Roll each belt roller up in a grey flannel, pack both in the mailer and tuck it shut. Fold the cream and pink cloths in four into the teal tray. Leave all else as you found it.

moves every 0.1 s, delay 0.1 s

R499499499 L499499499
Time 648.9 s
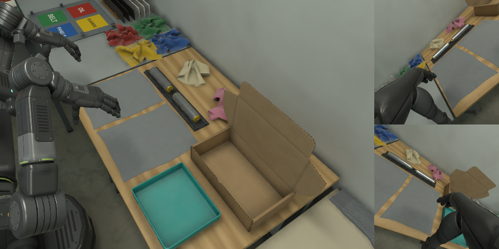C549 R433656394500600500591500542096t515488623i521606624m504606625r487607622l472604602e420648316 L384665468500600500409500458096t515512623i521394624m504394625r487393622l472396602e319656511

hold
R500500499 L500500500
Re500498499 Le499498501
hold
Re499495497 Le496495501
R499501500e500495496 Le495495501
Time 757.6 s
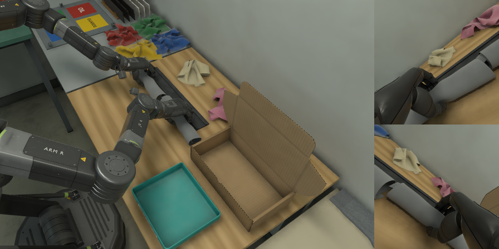C549 R493704435521597515579474555036t518519625i521571626m504569626r487567622l472564610e456647336 L457704490522597514418526450036t516481625i521430626m504431626r487433622l472436609e359632501

Rt499520496i500487497l501499499 Lt500481496m500505498
Rt499519496m501493498 Li500510498
Lt500482497
Rl500499500
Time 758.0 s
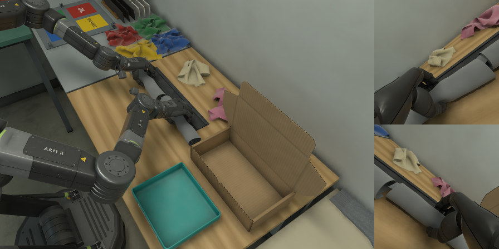C549 R493704435521597515579474555036t518519625i521571626m504569626r487567622l473563609e456647336 L457704490522597514418526450036t516481625i521430626m504431626r488433622l472436609e359632501

Lt500483497r500502499
hold
Li500509498
hold
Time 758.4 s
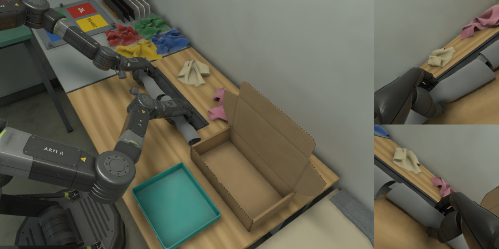C549 R493704435521597515579474555036t518519625i521570626m504569626r487567622l472563609e456647336 L457704490522597514418526450036t516482625i521430626m504431625r487433622l472436609e359632501

hold
hold
hold
hold
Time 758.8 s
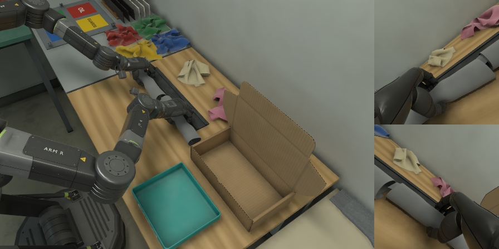C549 R493704435521597515579474555036t518519625i521571626m504569626r487567622l472563609e456647336 L457704490522597514418526450036t516482625i521430626m504431625r487433622l472436609e359632501

hold
Rt499520496
hold
Rt499525494i499484496m500492497 Lt500478495i499512497m501506498
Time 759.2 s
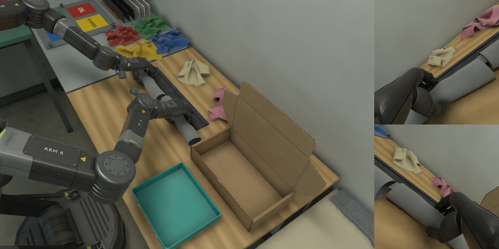C549 R493704435521597515579474555036t518519625i521570626m504569626r487567622l472563609e456647336 L457704490522597514418526450036t516482625i521430626m504431625r487433622l472436609e359632501

Rt501535489i499479494m500489496r501496499 Lt501468491i499516495m501509497r500503499
Rt501536488 Lt502465489i499518495
R499499499 L499499500m500510497
R499497499t500532491i500480495 L498498500t502465489
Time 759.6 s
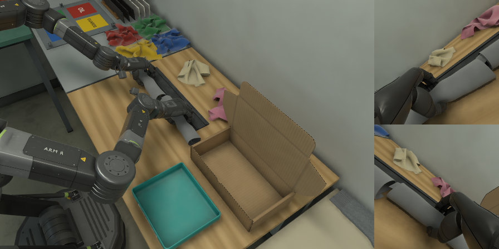C549 R493704435521597515579474555035t518520625i521571626m504569626r488567622l472563609e456647336 L457704490522597514418526450035t516481625i521430626m504431625r487433621l472436609e359632501

R499496499t500526493i500483495m501491497r500497499 L498496500
R500494499t500529492i500481495m501490497l500499500 L498495501t501467490
R499492499i499481495e503494500 L498492501t501468491l500501500
R499490499m500490497l500499500 L498491500t500473493i500516496m501509498
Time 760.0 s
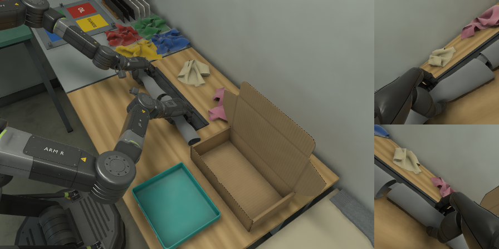C549 R493704434521597515579474555035t518519625i522570626m504569626r488567621l472563609e456646336 L456704491522597514418526449035t517480625i521430626m504431626r487433621l472436609e358631502

R498489498t500529492i499482495 L497490500t500474493i500515496r500502500
R499489498t500528492l500499500 L497490501t500476494l500501500
R499487498499501501500t499527493i500483495 L497487501499499501500
R498486497498501503500 L497484499498499503500
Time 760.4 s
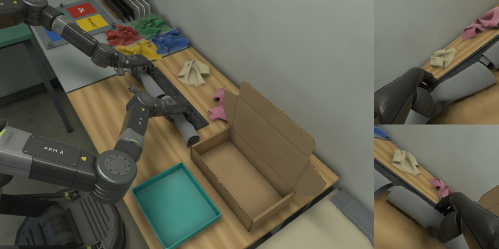C549 R493700434521597515579474555035t518519625i521570626m504568626r488567621l472563609e457644335 L455700491522597514418526449033t516479625i521430626m504431626r487434621l472437609e357629503

R497482497497501505500i499484496 L495481499497499505500t501477494
R497479496496501506500t500527493 L494479499496499506500
R496480497495501506500t500527493 L495479499496499506500i499513497e502481503
R496481497495501506500 L495481499496499506500e503482502
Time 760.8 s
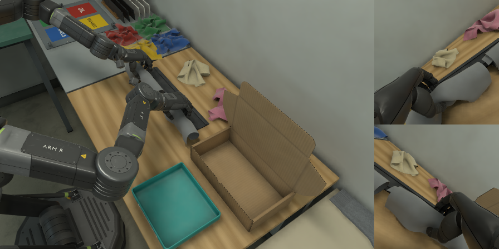C549 R492693432514598510582483555035t517519625i521570626m504568626r488566621l472562609e459639335 L454693491514599509417517447033t516480625i521431626m504432626r487434621l472438609e357622504

R497484498497501505500 L496485498497499505500t500476494r500502500e503486501
R497488498498501504500 L496489499497499504500i500514496
R498493498t499526494 L497493499t500477494
Lr501503499
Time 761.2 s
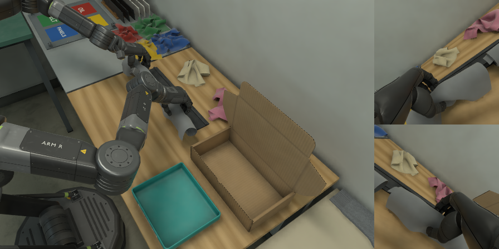C549 R490688431508600505584491554035t518519625i520570626m504568626r488566621l472562609e460636336 L452688490507600505417509445033t516480625i521431626m504432626r487434622l472438609e358618505

L499498499
Rm500492498
Ri500485496 Lr500502500
Rt500526494
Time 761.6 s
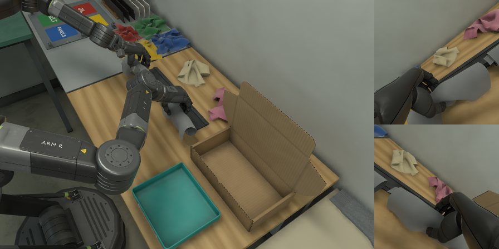C549 R490688431508600505584491554035t517518625i520569626m504568626r488566621l472562609e460636336 L452688490507600505417509445033t516480625i521431626m504432626r488435621l472438609e358618505

Rl500499500
Rt499525494 Lr500503499
hold
Rt499524494r500499500
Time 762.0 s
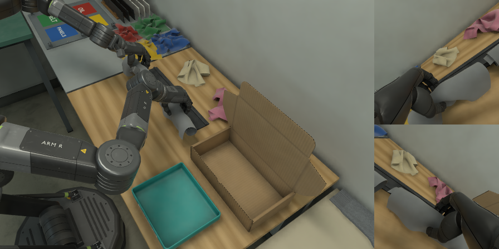C549 R490688431508600505584491554035t517518625i521569626m503568626r488566621l472562609e460636336 L452688490507600505417509445033t516480625i521431626m504432626r488435622l472438609e358618505

Ri500486496
hold
Rr500498500
Rt500525494i500485496
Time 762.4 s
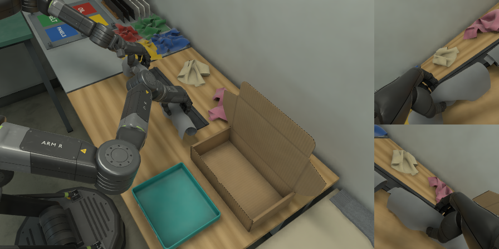C549 R490688431508600505584491554035t517518625i521569626m503568626r488567622l472562609e460636336 L452688490507600505417509445033t516480625i521431626m504432626r487435622l472438609e358618505

Rt500526494m501491497r500497499
Rt500527493i500484496
hold
hold
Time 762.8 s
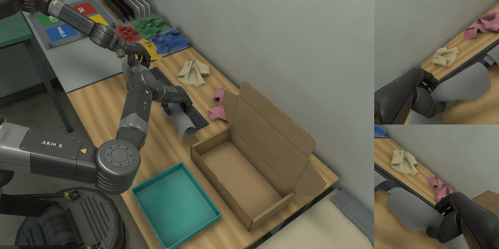C549 R490688431508600505584491554035t517518625i521569626m504568626r487566621l472562609e460636336 L452688490507600505417509445033t516480625i521431626m504432626r487435621l472438609e358618505

Ri499485496
Rt499526494
Rm500492497
hold
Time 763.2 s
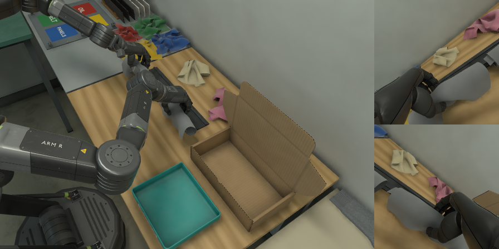C549 R490688431508600505584491554035t517518625i521569626m504568626r487566621l472562609e460636336 L452688490507600505417509445033t516480625i521431626m504432626r487435622l472438609e358618505

hold
Rt500525494
hold
hold
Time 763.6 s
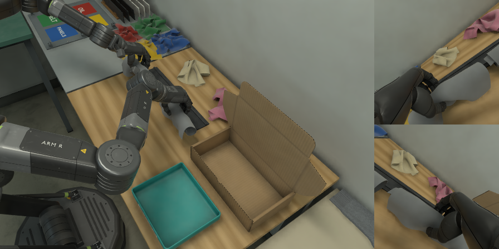C549 R490688431508600505584491554035t517518625i521569626m504567626r487566621l472562609e460636336 L452688490507600505417509445033t516480625i521431626m504432626r487435621l472438609e358618505

hold
Rt499526494
hold
hold
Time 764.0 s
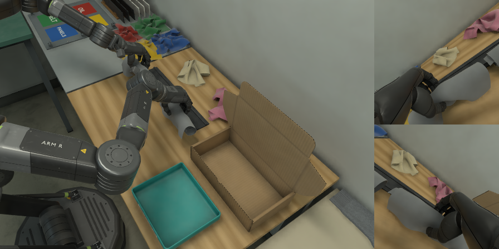C549 R490688431508600505584491554035t517518625i521569626m504567626r487566621l472562609e460636336 L452688490507600505417509445033t516480625i521431626m504432626r487435622l472438609e358618505

hold
hold
hold
hold
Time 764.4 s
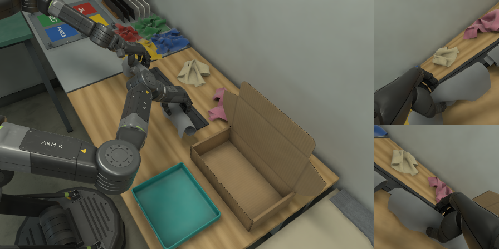C549 R490688431508600505584491554035t517518625i521569626m504567626r487566621l472562609e460636336 L452688490507600505417509445033t516480625i521431626m504432626r487435622l472438609e358618505

hold
hold
hold
hold
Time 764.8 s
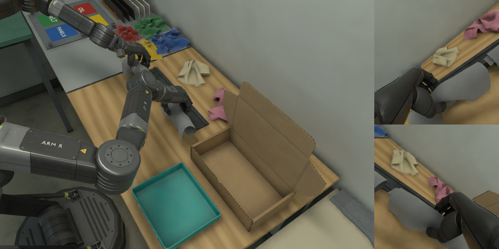C549 R490688431508600505584491554035t517518625i521569626m504567626r487566621l472562609e460636336 L452688490507600505417509445033t516480625i521431626m504432626r487435622l472438609e358618505

hold
hold
hold
hold
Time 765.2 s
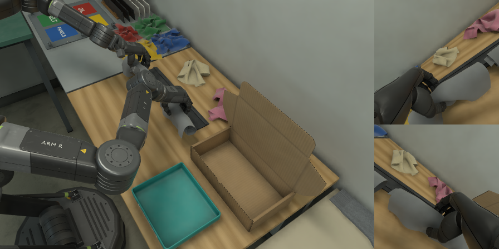C549 R490688431508600505584491554035t517518625i521569626m504567626r487566621l472562609e460636336 L452688490507600505417509445033t516480625i521431626m504432626r487435621l472438609e358618505

hold
hold
hold
hold
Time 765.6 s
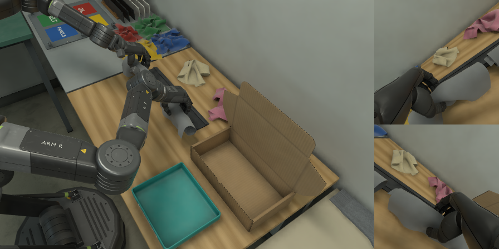C549 R490688431508600505584491554035t517518625i521569626m504567626r487566621l472562609e460636336 L452688490507600505417509445033t516480625i521431626m504432626r487435622l472438609e358618505

hold
hold
hold
hold
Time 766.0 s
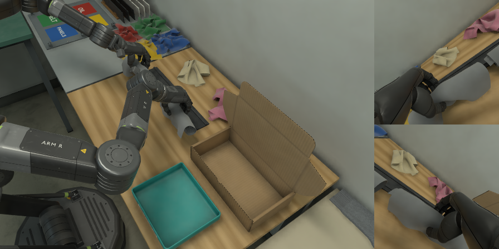C549 R490688431508600505584491554035t517518625i521569626m504567626r487566621l472562609e460636336 L452688490507600505417509445033t516480625i521431626m504432626r487435622l472438609e358618505

hold
hold
hold
hold
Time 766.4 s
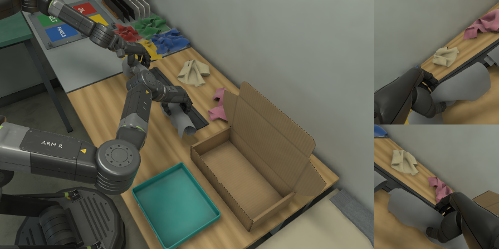C549 R490688431508600505584491554035t517518625i521569626m504567626r487566621l472562609e460636336 L452688490507600505417509445033t516480625i521431626m504432626r487435622l472438609e358618505

hold
hold
hold
hold
hold
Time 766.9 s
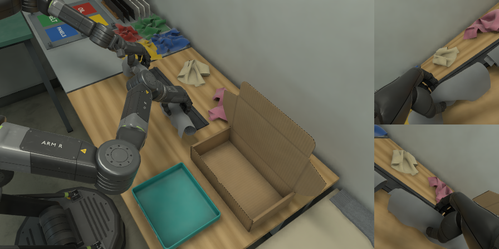C549 R490688431508600505584491554035t517518625i521569626m504567626r487566621l472562609e460636336 L452688490507600505417509445033t516480625i521431626m504432626r487435621l472438609e358618505

hold
hold
hold
hold
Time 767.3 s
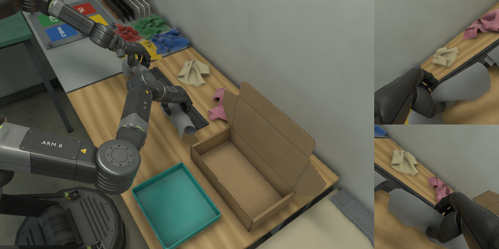C549 R490688431508600505584491554035t517518625i521569626m504567626r487566621l472562609e460636336 L452688490507600505417509445033t516480625i521431626m504432626r487435622l472438609e358618505

hold
hold
hold
hold
